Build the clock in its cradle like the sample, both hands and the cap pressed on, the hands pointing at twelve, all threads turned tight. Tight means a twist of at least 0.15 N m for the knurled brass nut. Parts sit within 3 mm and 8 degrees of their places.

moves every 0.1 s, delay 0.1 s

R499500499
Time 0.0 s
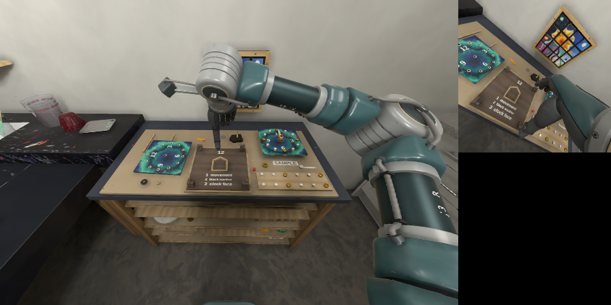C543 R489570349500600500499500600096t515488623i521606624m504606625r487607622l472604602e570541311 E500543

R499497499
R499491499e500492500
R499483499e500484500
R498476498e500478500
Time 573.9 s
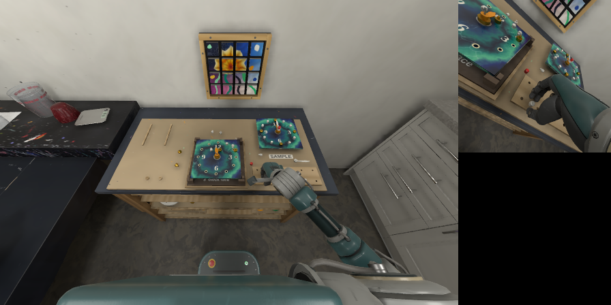C554 R536655327500600500500500600019t515530624i523564626m506564625r490540566l478539560e591622240 E500554

Rt500505500i500494500m500495500
Rt500504500i500494500m500495500
Rt500504500i500494500m500495500
Rt500499500i500493499m500498500
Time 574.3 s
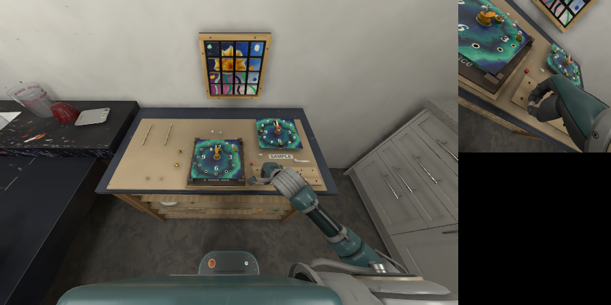C554 R536655327499600500500500600007t515535625i524556626m506558626r490540566l478539560e591622240 E500554

Rt500504499i500497499m500499499
Rt501512496i499496498m500496498r500500498l501500498
Rt502515495m500496498r500500497
R499500499t501512496i499496498m500495498r500500497l501500497
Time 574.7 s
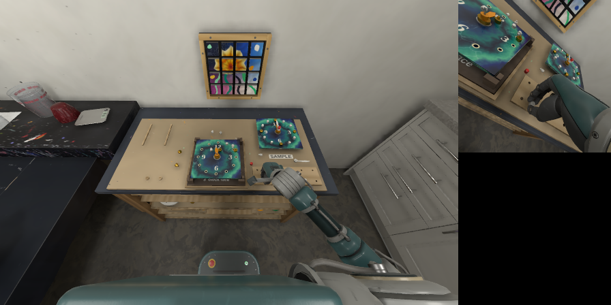C554 R536655327500600500500500600004t515537624i524554626m506557625r490540564l479539558e591622240 E500554

Ri498494497m500493497r500500497
Rt501511497r500500497l501500497
R499498500i498494498r500500497
R499496500t501512496m499493497r500500497l500500498
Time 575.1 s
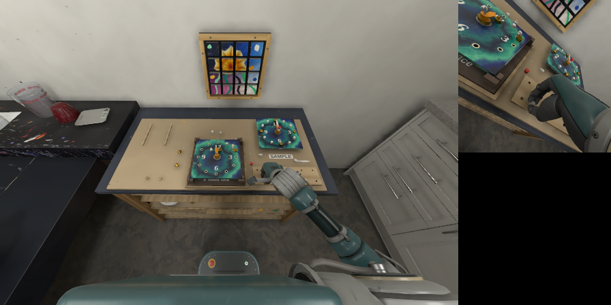C554 R536655327500600500500500600004t515537624i524554625m507557625r490540561l479539555e591622240 E500554

R499492499t501513496r500501497l500500498
R499489499l500501498
R504490500i499493498m500492497r500501498
R513494503t501513495l500501499
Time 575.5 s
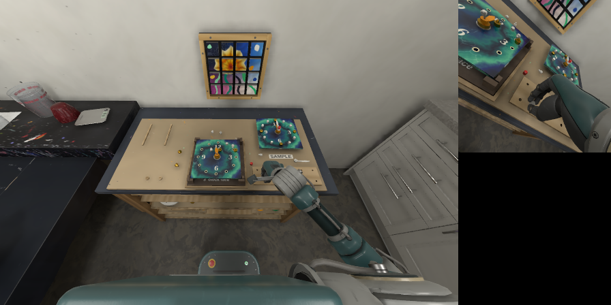C554 R536652327499600500500500600003t516537624i523555625m506557625r490541558l479540553e591622241 E500554

R523498506m500492496r499501499l500501499e518485497
R533500510t501514495i498493497e522480496
R542500513r500501499l500501499e525475494
R551500515e527472493
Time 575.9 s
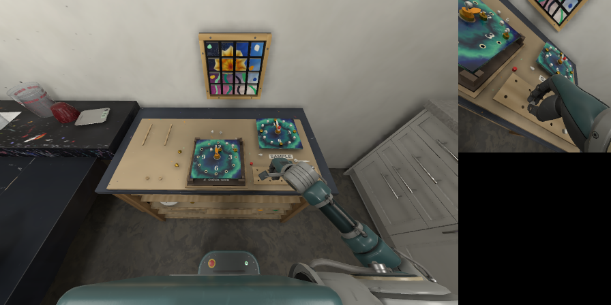C554 R547652330499600500500500600003t516537624i524554625m507557625r490542557l478541552e597616240 E500554

R555500516t501515494m499491496r500501499e526470494
R554500516t501516494i498493497e523472496
R548500515
R540502512
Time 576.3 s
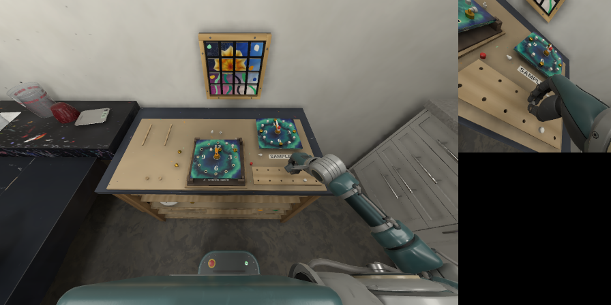C554 R569652337499600500500500600003t516538624i524554625m506557625r490542556l478542551e607605238 E500554

R530503509
R521503506
R512502503
hold
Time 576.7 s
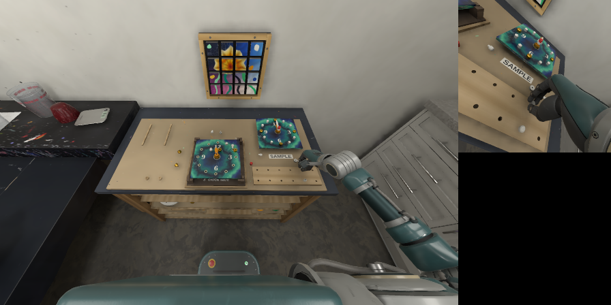C554 R581653341499600500500500600003t516538624i524554625m506557625r490543556l478542551e610600238 E500554

R500500499
hold
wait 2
R498501499
R497502499
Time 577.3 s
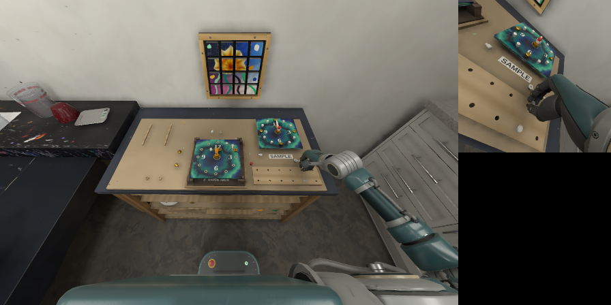C554 R582654341499600500500500600003t516538624i524554625m506557625r490543556l478542551e611599238 E500554

R497503499
R499504499
R499504499
R499504499
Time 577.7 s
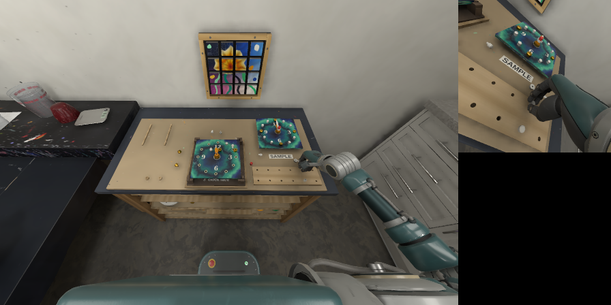C554 R582655341499600500500500600003t516538624i524554625m506557625r490542556l478542551e610600238 E500554

R499503499
R499503499
hold
hold
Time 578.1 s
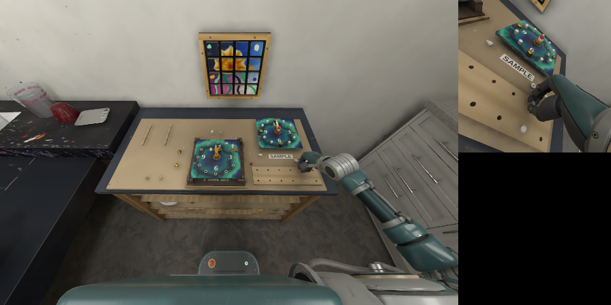C554 R582657341499600500500500600003t516538624i524554625m506557625r490543556l478542551e609601238 E500554

hold
Rt500508498i499496499m500495498
R499500500t500501500i500499500m500499500
Rt500499500i500501500m500501500
R499500499t500499500i500502500m500502500
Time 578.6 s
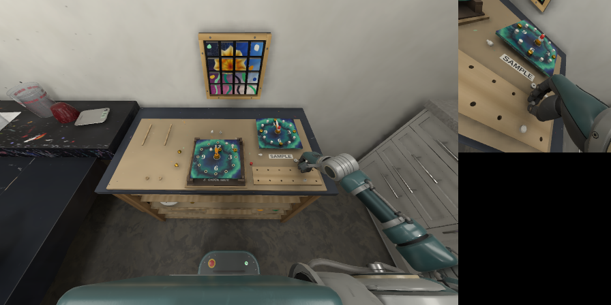C554 R582657341499600500500500600004t515536624i524554626m506557626r490543556l478542551e609601238 E500554

Rt500499499i500502499m500502499
Rt500498500i500503500m500503500
Rt500491500i500511500m500509500r500500503l500499503
Rt500491500r500499504
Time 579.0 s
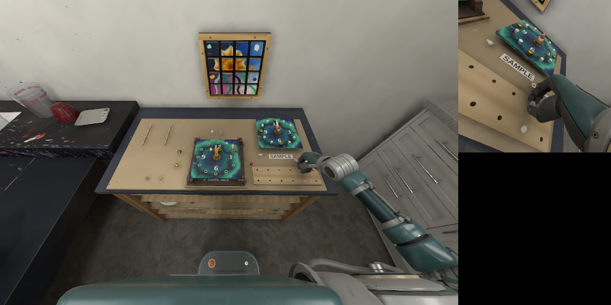C554 R582657341499600500500500600009t515535624i524557625m506560625r490543556l478542551e609601238 E500554

R499496499m500505500r500497504l501498506
R499492499r500499505
R499488499r500499504l500500503
R499487499r500500504l500500502
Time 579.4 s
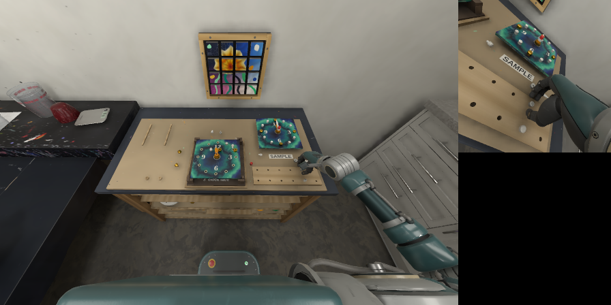C554 R582655341499600500500500600026t515526624i524567625m506568625r490540562l479539557e610600238 E500554

R499489499r500500502l500500502
R499493499r500500502
hold
hold
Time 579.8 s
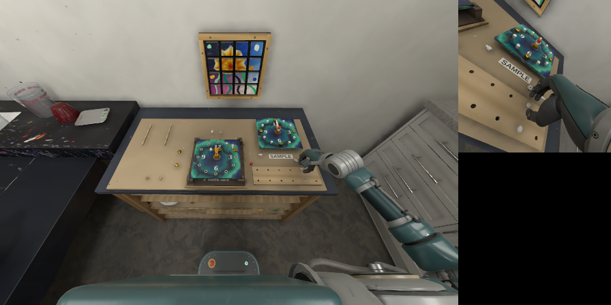C554 R582652341499600500500500600027t515526624i524567625m506568625r490540565l478539559e611598239 E500554

R499499500
hold
Ri500501500
Rt499496501i499506501m500496498
Rt499485503i497518503m499484486
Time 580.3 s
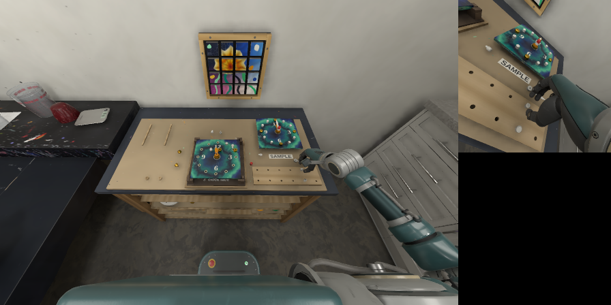C554 R582652341499600500500500600027t515526624i524568625m506568625r490540566l478539559e611598239 E500554

Rt500472501i495527501m499479470
Rt500469498i495529497m500483459
Rt501478496i494519495m501493467
Rm501497485
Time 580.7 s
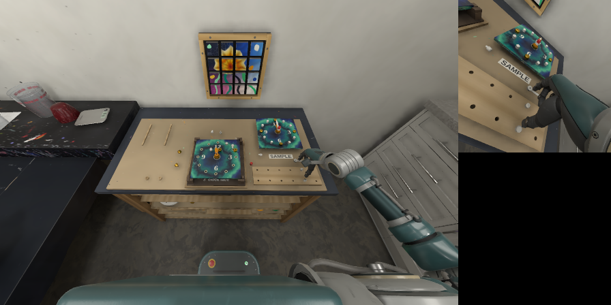C554 R582652341499600500500500600056t515499626i519596627m505545593r490540566l478539559e611598239 E500554

Rm501499494
Rm500500497
Ri500501500m500501497
hold
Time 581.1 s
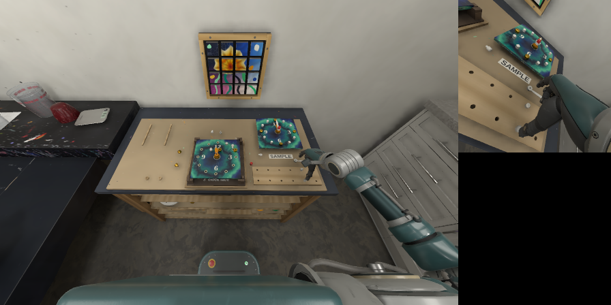C554 R582652341499600500500500600071t515488623i515606623m506544575r490540566l478539559e611598239 E500554

hold
R490498501501496500500t500509502i500490502
R481497504501491500500t500515502i500484502
R473496506500487500500t500515498i500483495
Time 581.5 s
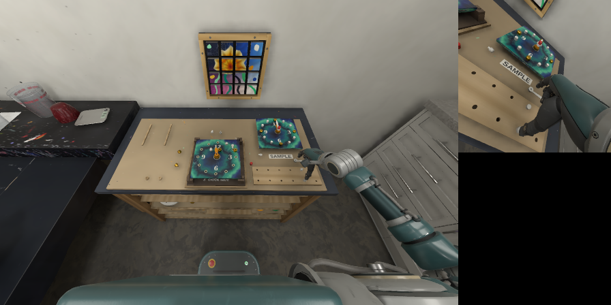C554 R579651341499600500497500600063t515493624i515600625m506544574r490540566l478539559e611599239 E500554

R470495508500485499500t500512492i500487489
R466494509500483500500t500511485i501488483
R463494510500481500500t501510486i501490489
R462494510500481500500t501511490i501490494
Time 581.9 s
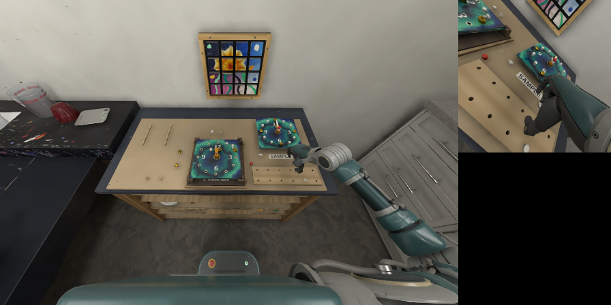C554 R565649346500600500471500596032t516513611i516577609m506544574r490540566l478539559e608601248 E500554

R462494510500481500500t500503498i500501501
R462494510500481500500t500506498i501496498m500500498r500500499l501500499
R462494510501481500500i500497499m500499500r500500501l501500500
R462494509501481500500m500500501r500500501
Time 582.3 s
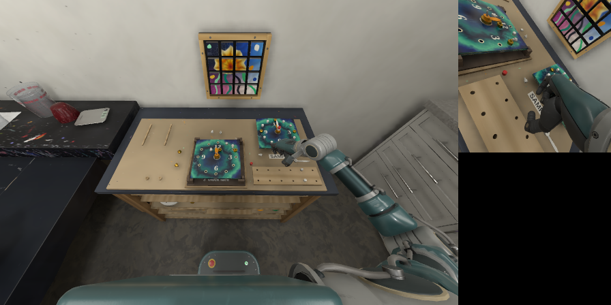C554 R549647350500600500446500584021t516521607i517572607m506544573r490540566l479539559e603605259 E500554

R462494510500481500500t500499500m500500501
R462494510500481500500t500502499i500496499m500500499r500500498l500500499
R462494510500481501500t500499500i500500501m501500500r500500499l500499500
R462494510500481501500t500501500i500499500m501500500
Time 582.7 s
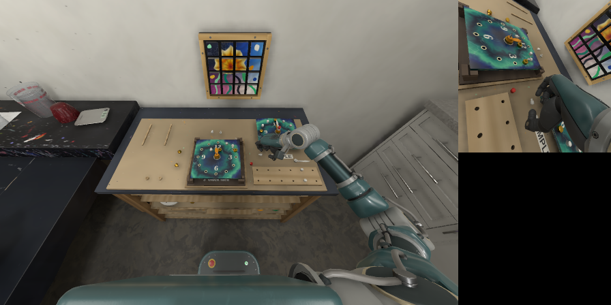C554 R536645354500600500427500569018t516523606i517569607m506543574r490540565l479539559e598607267 E500554

R462494510500481500500i500502501m500500501r500500501l500500501
R462495510501481500500i500501500
R463496510501481500500
R465499509500482500500
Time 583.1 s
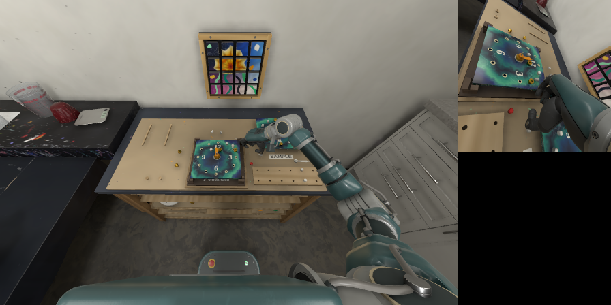C554 R521643358499600500411499546019t516523606i517570608m506543575r490540566l479539560e588608279 E500554

R468502508500484500500
R473505507500487500500
R478507506500489500500
R483509504500492500500
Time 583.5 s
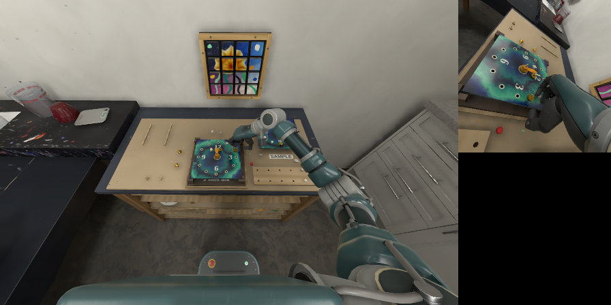C554 R508645362500600500403500524019t516523606i517570608m506543575r490540566l479539560e576608291 E500554

R488509502501495500500
R494506500
R498502499500499500500
hold
